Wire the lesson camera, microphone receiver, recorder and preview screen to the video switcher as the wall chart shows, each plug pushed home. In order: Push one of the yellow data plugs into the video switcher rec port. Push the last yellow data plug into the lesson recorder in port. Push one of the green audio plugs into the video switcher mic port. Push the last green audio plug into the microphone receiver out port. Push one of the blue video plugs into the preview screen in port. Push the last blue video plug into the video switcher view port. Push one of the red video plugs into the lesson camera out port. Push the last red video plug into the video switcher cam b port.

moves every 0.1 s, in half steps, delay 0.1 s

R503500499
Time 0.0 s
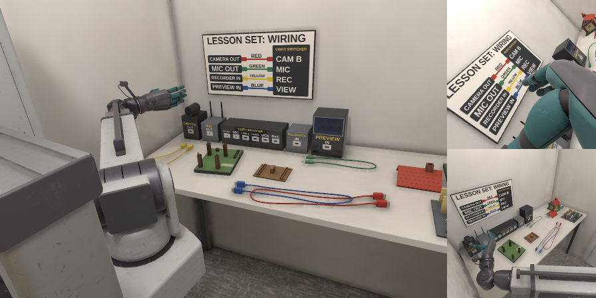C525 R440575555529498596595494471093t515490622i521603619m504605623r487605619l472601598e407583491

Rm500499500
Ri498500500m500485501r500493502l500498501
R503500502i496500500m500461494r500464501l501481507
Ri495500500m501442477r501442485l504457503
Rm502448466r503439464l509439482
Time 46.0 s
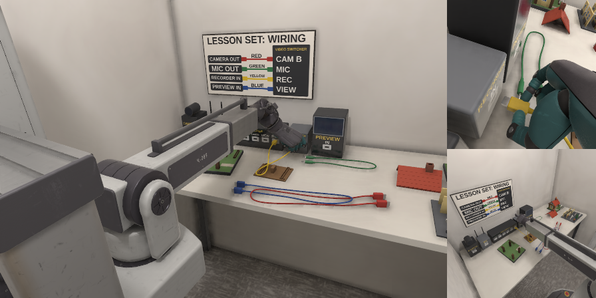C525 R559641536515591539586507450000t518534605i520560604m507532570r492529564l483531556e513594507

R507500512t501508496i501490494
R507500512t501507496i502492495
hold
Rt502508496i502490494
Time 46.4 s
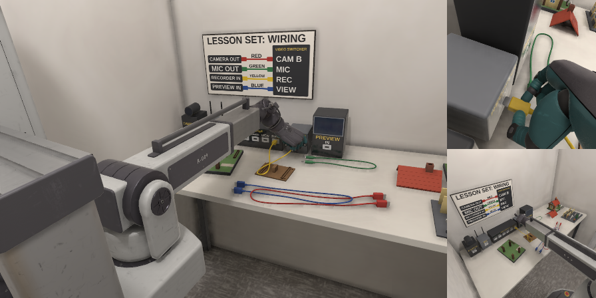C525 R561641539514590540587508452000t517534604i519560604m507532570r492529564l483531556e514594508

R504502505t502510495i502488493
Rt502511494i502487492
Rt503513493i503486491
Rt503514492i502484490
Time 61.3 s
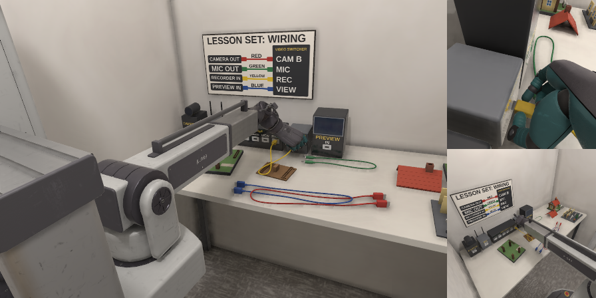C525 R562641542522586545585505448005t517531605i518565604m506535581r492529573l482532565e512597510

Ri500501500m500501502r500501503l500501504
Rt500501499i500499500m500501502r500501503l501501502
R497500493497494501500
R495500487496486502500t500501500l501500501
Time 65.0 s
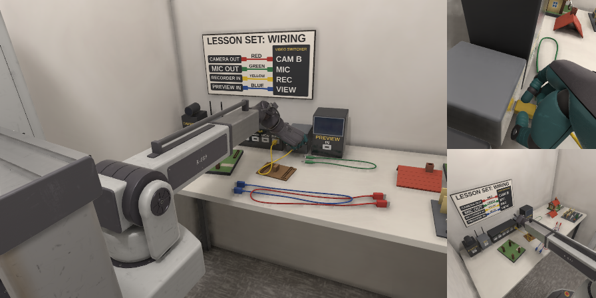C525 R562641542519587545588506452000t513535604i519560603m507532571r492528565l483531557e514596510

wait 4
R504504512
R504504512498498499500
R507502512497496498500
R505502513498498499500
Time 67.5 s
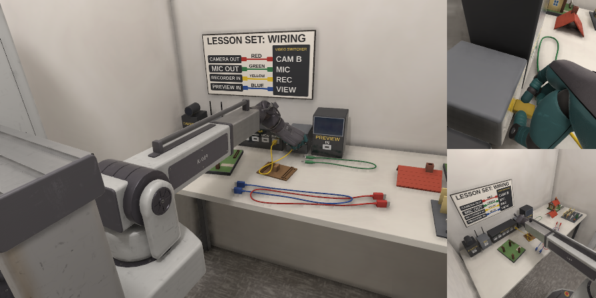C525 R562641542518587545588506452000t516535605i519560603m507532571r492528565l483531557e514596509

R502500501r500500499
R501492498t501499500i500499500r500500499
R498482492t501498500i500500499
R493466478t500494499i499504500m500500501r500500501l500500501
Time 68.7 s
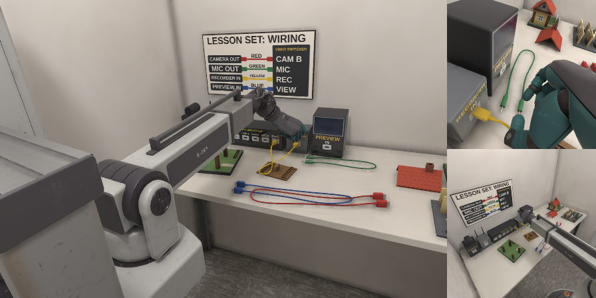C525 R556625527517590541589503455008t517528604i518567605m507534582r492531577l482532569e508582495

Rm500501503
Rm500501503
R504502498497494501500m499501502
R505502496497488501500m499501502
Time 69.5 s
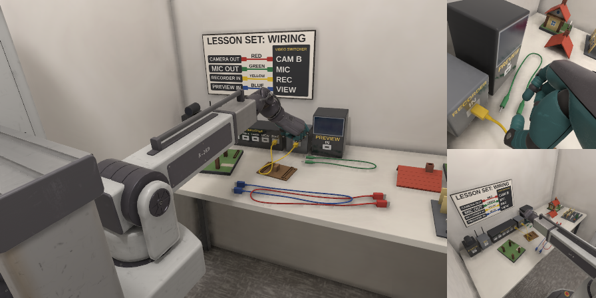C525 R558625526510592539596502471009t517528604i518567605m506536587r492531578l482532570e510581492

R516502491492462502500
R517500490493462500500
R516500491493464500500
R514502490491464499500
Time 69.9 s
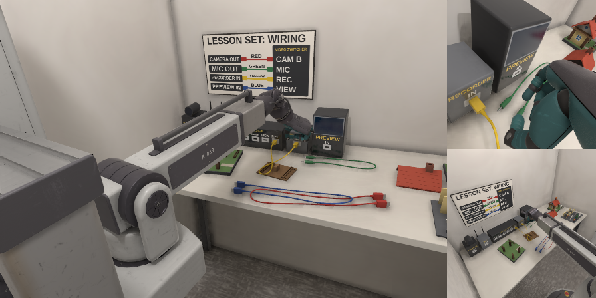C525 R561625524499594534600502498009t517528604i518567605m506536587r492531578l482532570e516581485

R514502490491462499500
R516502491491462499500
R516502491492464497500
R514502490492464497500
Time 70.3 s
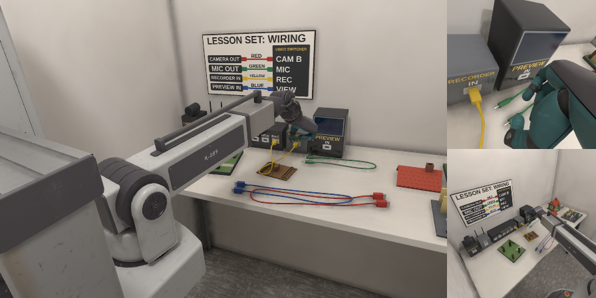C525 R563626521492596526597501526009t517528604i518567605m506536587r492531578l482532570e523580480

R514502490492462497500
R514502493493462496500
R514504493493462496500
R513510495493462496500
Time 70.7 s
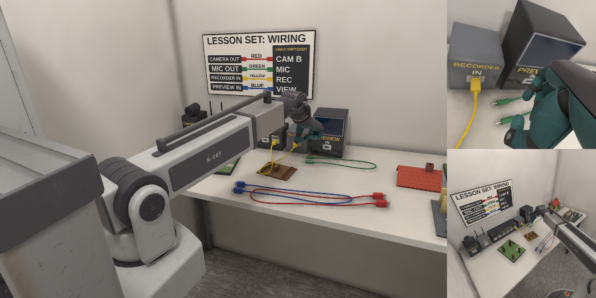C525 R566626519489598517586500552009t517528604i518567605m506536587r492531578l482532570e530580476

R515518496494464494500
R517524500494464494500
R518532502494462494500
R518538502496462495500
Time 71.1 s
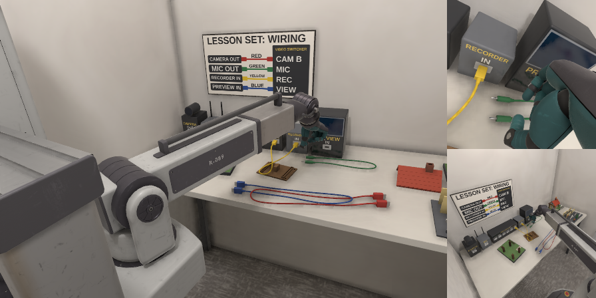C525 R569630518490599510571500571009t517528604i518567605m506536587r492531578l482532570e538582475

R517538504496464495500
R518536505496464495500
R517534504496466495500
R515530503497470493500
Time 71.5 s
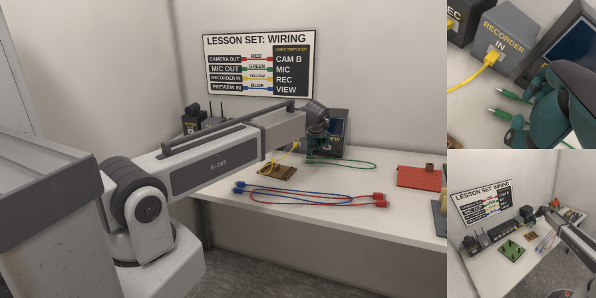C525 R573639519492600504545500589009t517528604i518567605m506536587r492531578l482532570e547588475

R511522502499478494500
R506514502499486497500
R503508499
hold
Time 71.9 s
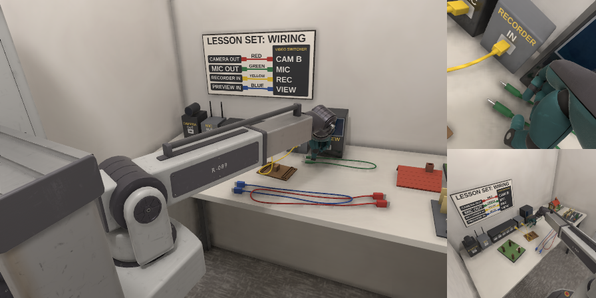C525 R575643519495600501531500595009t517528604i518567605m506536587r492531578l482532570e552592476

hold
hold
R494508501
R486518503499502502500
R483528503
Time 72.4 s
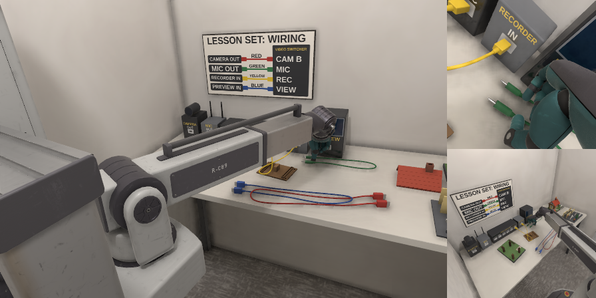C525 R574644519495600502531500595009t517528604i518567605m506536587r492531578l482532570e551593476

R486534503500502500500
R493528503
R499518502
hold
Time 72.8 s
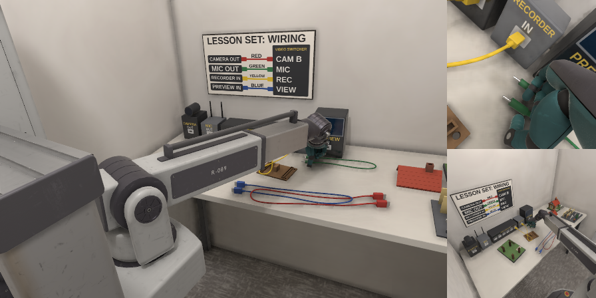C525 R572650520495600501533500594009t517528604i518567605m506536587r492531578l482532570e549598476

hold
R500502500
hold
Rt500502499i500499500
Rt500505500i500496500
Rt500505500
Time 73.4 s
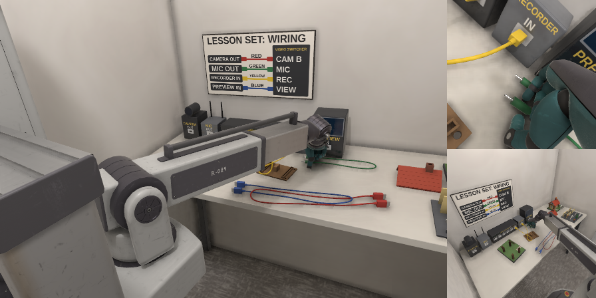C525 R572651520495600501533500594009t517528604i518567605m506536587r492531578l482532570e549599476

Ri501496500
Rt500502500i501495500
hold
Rt500502500i500495499
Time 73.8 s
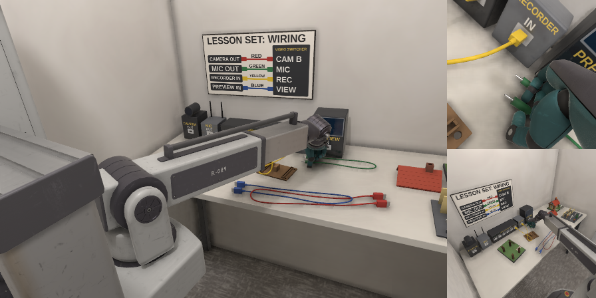C525 R572651520495600501533500594001t517533604i519562605m506536587r492531578l482532570e549599476

Rt500503500i500495499
Ri501495499
Rt500500499i500499499
Rt501503497i501497497m500499497r500499497l501499498
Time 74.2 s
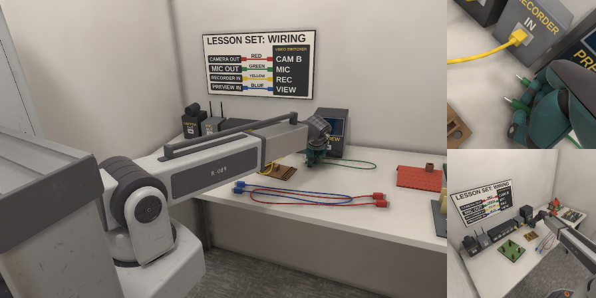C525 R572651520495600501533500594000t517535605i519558604m506536587r492531578l482532570e549599476

Rt501506496i501494496m500498496r500499496l501499496
Rm500498496r500499496
Rt500507497i501492496m500498496r500499496l502499496
Rm500498496r500499496l501500496
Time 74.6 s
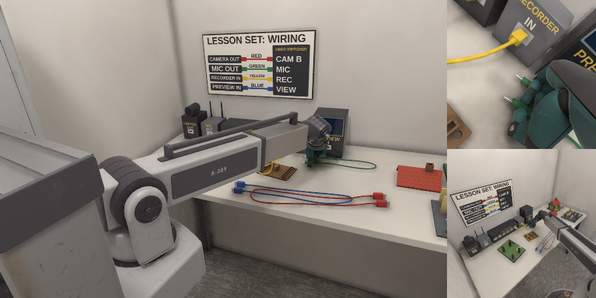C525 R572651520495600501533500594000t518536603i519557603m506535584r492531576l483532567e549600476

Rm500499496r500499496l501500496
Rm501499496r500499496l501499496
Rm501499496r500499496l501500496
Rm500499496r500499496
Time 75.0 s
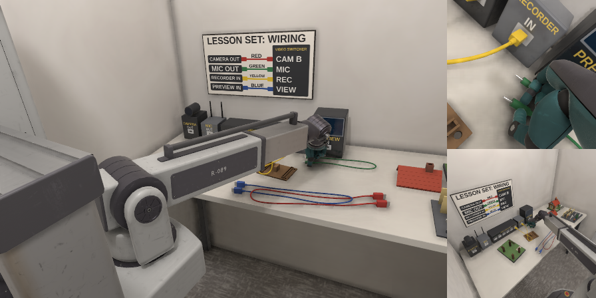C525 R572651520495600501533500594000t518536604i519557604m507533579r492529571l484531562e549599476

Rm500499496r500499496l500500498
Rm500499496r500499496l500500498
R500498500
R502492501m500500497r500500497
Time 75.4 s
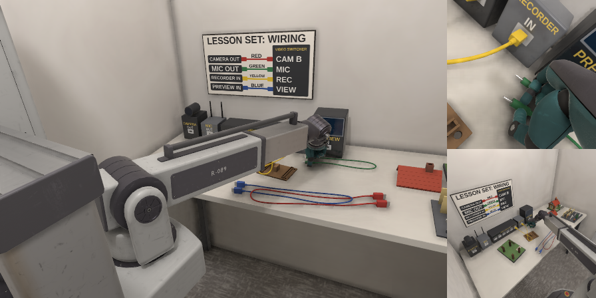C525 R571651520495600501533500594000t518536604i519557604m507532573r492528567l484531557e549599476

R502486501
R500482500
R500478500m500501498r500501498
R502476501
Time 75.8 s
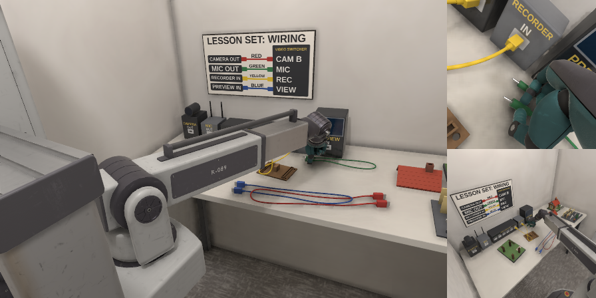C525 R571648520495600501533500594000t518536604i519557604m507532571r492528565l484531557e548597476

R502474501
R501476498
R501484498
hold
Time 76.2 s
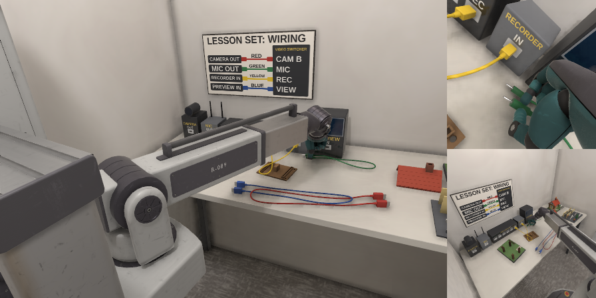C525 R572643519495600501533500594000t518536604i519557604m507533570r492529565l483531556e548593476

hold
hold
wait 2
R497490501500504500500t501510494i502490494
R496476499500506500500t501510493i502489493r499500498
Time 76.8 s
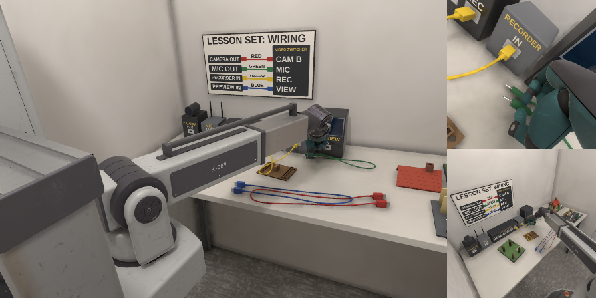C525 R572642519495600501533500594000t518536604i519557604m507533570r492529565l483531556e549592476

R488458499500510500500t501511493
R484446499500516500500i502489493
R473442501500524500500
R462450503500528500500
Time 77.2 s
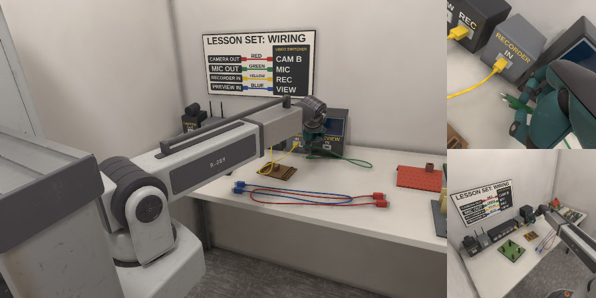C525 R568633519495600502543500591000t517537604i520557604m507533570r492528565l483531556e544585476

R451464508500532500500
R446476509500536500500
R441482513500536500500
R438486513498536499500
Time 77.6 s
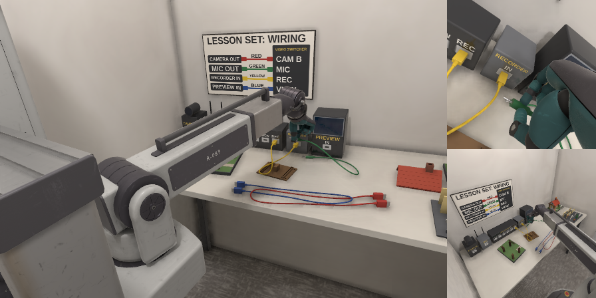C525 R557625521496600504564500577000t517537604i519557603m507533570r492528564l483531556e529578477

R438486513498538499500
R439488515500538500500
R443492517499538502500
R446496519499538502500
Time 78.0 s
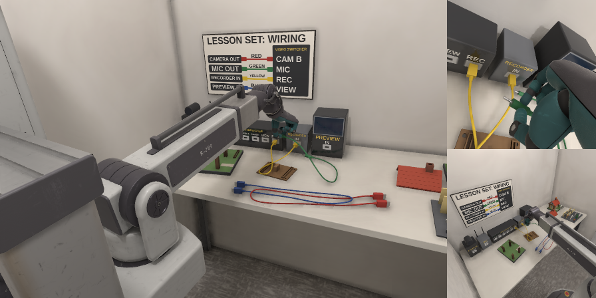C525 R544622524497600505583500556000t517537604i519557603m507533570r492528564l483531556e511575482

R449502521500538500500
R448506523500536500500
R449508526499536502500
R452508525497538501500
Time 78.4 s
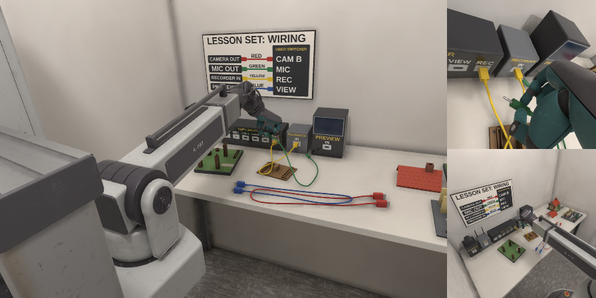C525 R532623529498600505595500531000t517537604i519556603m507533570r492528564l483531556e497575490

R452506525498538499500
R450506527500538500500
R450508527499536502500t502511492i502489494
R452508525499536502500
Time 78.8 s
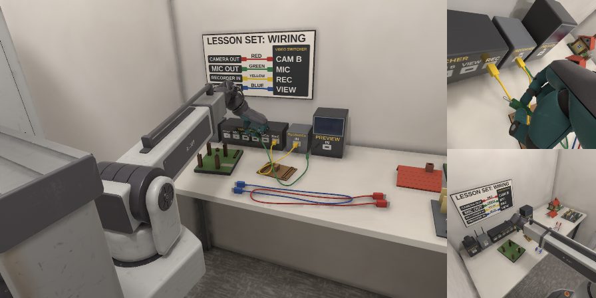C525 R521624534500600505600500502000t517537604i519556603m507533570r492528564l483531556e485577502

R452510525500538500500
R450514524500538500500
R450516524502536501500
R453516524503536499500
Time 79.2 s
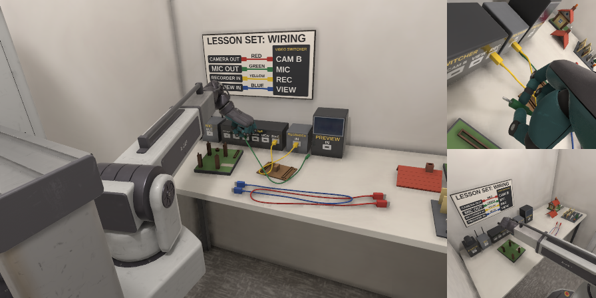C525 R510627539502600506597500474000t518537604i521556604m507533570r492528564l483531556e475578514

R458514520503534499500
R463514519502530501500
R474510514502522501500
R483506510500512500500
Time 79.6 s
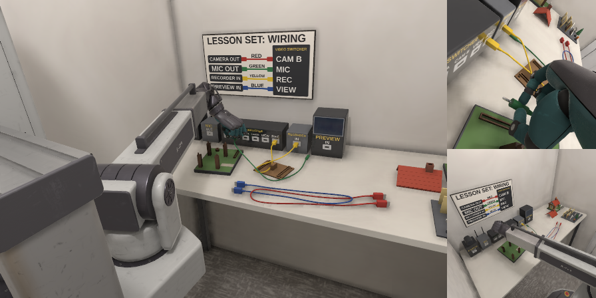C525 R500630544504600507588500452000t518537604i521556604m507533570r492528564l483531556e468581525

R492504504499506502500
R500502500
hold
hold
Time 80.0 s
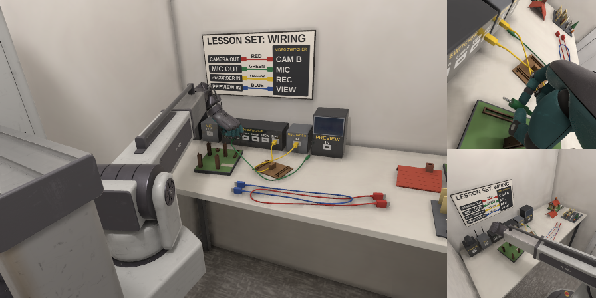C525 R499631545504600507585500448000t518537604i521556604m507533570r492528564l483531556e466582528

hold
hold
Rt502512491
hold
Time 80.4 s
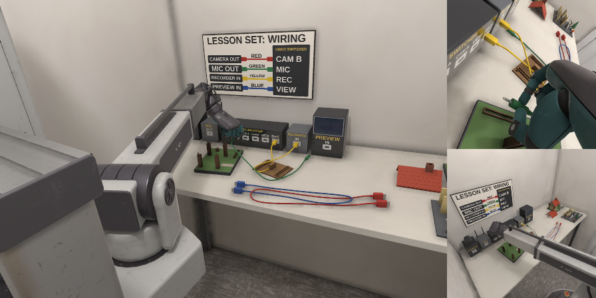C525 R499631545504600507585500448000t518537604i521556604m507533570r492528564l483531556e466582528

hold
hold
hold
hold
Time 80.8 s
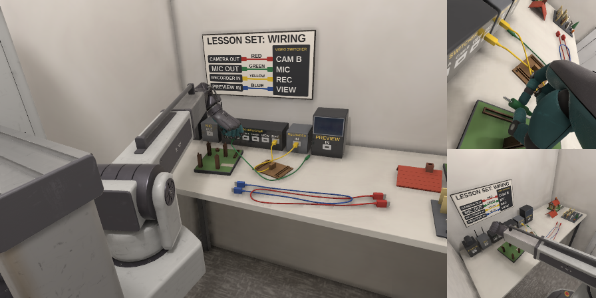C525 R499631545504600507586500448000t518537604i521556604m507533570r492528564l483531556e466582528

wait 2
R506490492501500498500
R513480480504500498500
R520466463507500497500
R526452450508500496500
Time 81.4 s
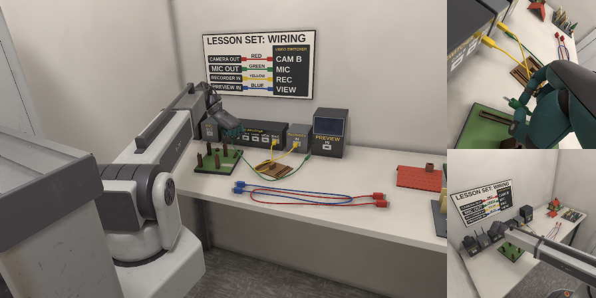C525 R500629543505600508586500448000t518537604i521556604m507533570r492528564l483531556e467580525

R531440439509500494500
R536436433510500492500
R536434428512500493500
R539432428512502493500
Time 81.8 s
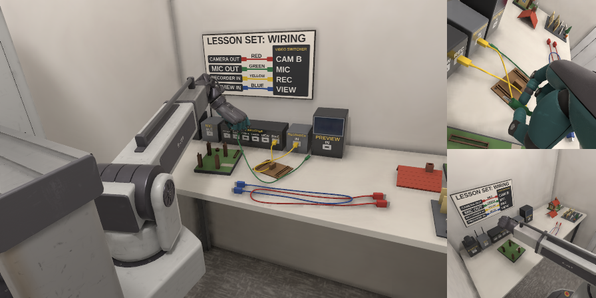C525 R506616530509598515586500448000t518537604i521556604m507533570r492528564l483531556e470571510

R543432430510502492500
R543434433509502494500
R546436435509502494500
R553436437507502493500t502512491i500490494
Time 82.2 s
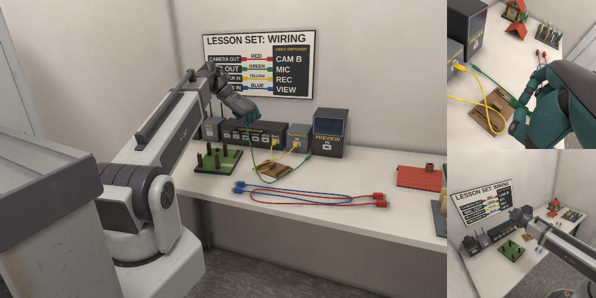C525 R515601515514596524585501448000t518537604i521556604m507533570r492528564l483531556e475560492

R554436438506502494500
R556438439506502494500
R556438439506502494500
R556436439506502494500
